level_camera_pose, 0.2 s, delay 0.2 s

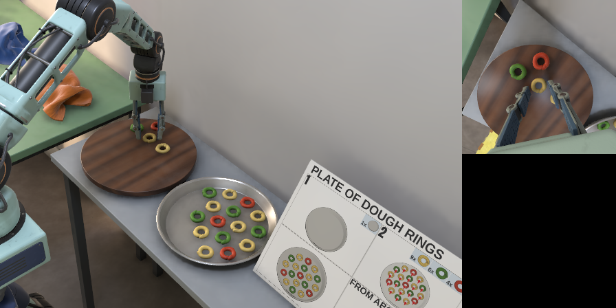R -163 1051 1348, 0 100 -1, 100 0 6, 46. Base. Camera 1110, 4 64 77, 100 -6 0
R459763587500600499600500506046 B500500500

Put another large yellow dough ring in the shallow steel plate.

R459765587501600500600499506046
